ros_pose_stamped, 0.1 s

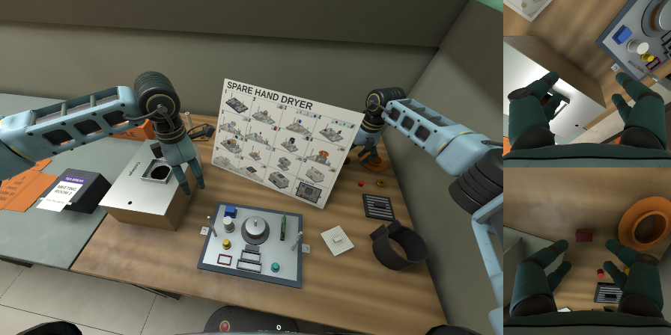R 602 -349 876, 0 0 -100, -9 -100 0, 51, tips 19 -34 131, 19 33 131, -19 33 131, -19 -33 131. L 443 168 982, -1 0 -100, -86 -50 0, 78, tips 19 48 131, 19 -47 131, -19 -48 131, -19 48 131. Base. Camera 131 0 1394, 63 0 -78, 1 -100 0
right_pose: {position: {x: 0.6019, y: -0.3487, z: 0.8759}, orientation: {x: 0.999, y: -0.043, z: -0.002, w: 0.001}}
right_gripper: {position: 0.0507}
right_thumb: {thumb_x: 0.0186, thumb_y: -0.0335, thumb_z: 0.1313}
right_index: {index_x: 0.0186, index_y: 0.0334, index_z: 0.1311}
right_middle: {middle_x: -0.0186, middle_y: 0.0334, middle_z: 0.1309}
right_ring: {ring_x: -0.0186, ring_y: -0.0333, ring_z: 0.1311}
left_pose: {position: {x: 0.4428, y: 0.1683, z: 0.9816}, orientation: {x: 0.867, y: -0.498, z: -0.004, w: 0.000}}
left_gripper: {position: 0.0784}
left_thumb: {thumb_x: 0.0186, thumb_y: 0.0476, thumb_z: 0.1313}
left_index: {index_x: 0.0186, index_y: -0.0471, index_z: 0.1312}
left_middle: {middle_x: -0.0186, middle_y: -0.0476, middle_z: 0.1311}
left_ring: {ring_x: -0.0186, ring_y: 0.0476, ring_z: 0.1314}
base: {forward: 0.0000, left: 0.0000, turn_left: 0.000}

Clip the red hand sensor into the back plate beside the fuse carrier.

right_pose: {position: {x: 0.6028, y: -0.3487, z: 0.8738}, orientation: {x: 0.999, y: -0.044, z: -0.002, w: 0.001}}
right_gripper: {position: 0.0515}
right_thumb: {thumb_x: 0.0186, thumb_y: -0.0337, thumb_z: 0.1313}
right_index: {index_x: 0.0186, index_y: 0.0341, index_z: 0.1312}
right_middle: {middle_x: -0.0186, middle_y: 0.0338, middle_z: 0.1309}
right_ring: {ring_x: -0.0186, ring_y: -0.0336, ring_z: 0.1311}
left_gripper: {position: 0.0791}
left_thumb: {thumb_x: 0.0186, thumb_y: 0.0480, thumb_z: 0.1311}
left_index: {index_x: 0.0186, index_y: -0.0474, index_z: 0.1312}
left_middle: {middle_x: -0.0186, middle_y: -0.0479, middle_z: 0.1311}
left_ring: {ring_x: -0.0186, ring_y: 0.0480, ring_z: 0.1314}
base: {forward: 0.0000, left: 0.0002, turn_left: 0.000}
